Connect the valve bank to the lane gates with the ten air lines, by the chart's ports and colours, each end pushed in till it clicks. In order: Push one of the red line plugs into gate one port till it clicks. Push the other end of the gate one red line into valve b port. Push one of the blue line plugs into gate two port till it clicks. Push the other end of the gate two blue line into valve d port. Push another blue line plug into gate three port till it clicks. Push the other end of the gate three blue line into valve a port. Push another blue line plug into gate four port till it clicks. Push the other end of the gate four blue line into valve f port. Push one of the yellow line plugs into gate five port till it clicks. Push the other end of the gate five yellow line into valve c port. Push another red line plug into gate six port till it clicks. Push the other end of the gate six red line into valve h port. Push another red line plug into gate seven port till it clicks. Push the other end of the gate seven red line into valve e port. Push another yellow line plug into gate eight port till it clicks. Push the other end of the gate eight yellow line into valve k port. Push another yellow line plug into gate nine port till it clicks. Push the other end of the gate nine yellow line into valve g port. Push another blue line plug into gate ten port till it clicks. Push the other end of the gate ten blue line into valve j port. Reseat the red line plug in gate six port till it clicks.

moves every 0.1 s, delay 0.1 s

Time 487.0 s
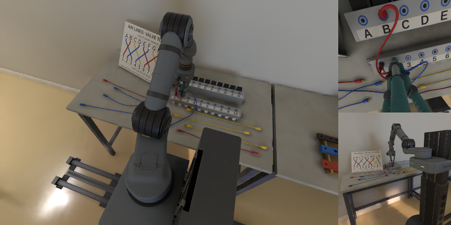C554 R521682416501600500598499519012e506567378

R500510500
R500512500
R500513500
R500511501
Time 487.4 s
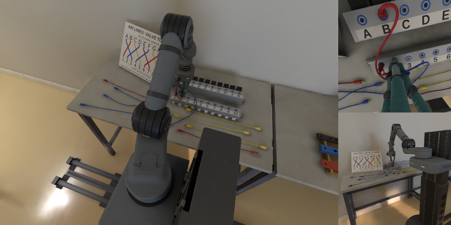C554 R521684417501600500598499519012e506568379

hold
hold
R500506501
R500501501
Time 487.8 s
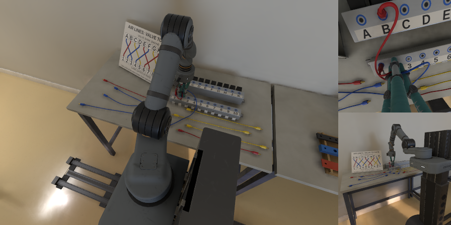C554 R521684417501600500598499519012e506568379

R500499501
R500498501
hold
hold
